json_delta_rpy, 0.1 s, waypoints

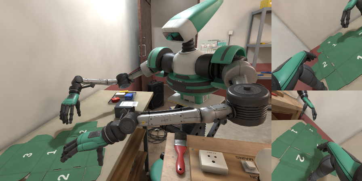R 630 -317 82, 11 13 -98, 64 75 17, 96, tips 15 -12 123, 21 106 124, 4 106 125, -13 107 122, -28 104 102. L 693 31 87, 29 -24 -93, -73 57 -37, 96, tips 15 12 123, 21 -106 124, 4 -106 125, -13 -107 122, -28 -104 102. Base. Camera 781 479 456, -56 -77 -31, -80 60 -6

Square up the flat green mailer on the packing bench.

{"right": {"position": {"x": 40.6, "y": -2.5, "z": -30.3}, "rotation": {"roll": -0.6, "pitch": 0.1, "yaw": 0.0}, "thumb": {"thumb_x": -0.1, "thumb_y": 0.1, "thumb_z": 0.0}}, "left": {"position": {"x": 40.5, "y": -1.8, "z": -27.6}, "rotation": {"roll": 0.5, "pitch": 0.3, "yaw": -0.2}}, "base": {"forward": 0.1, "left": 0.1, "turn_left": 0.1}}
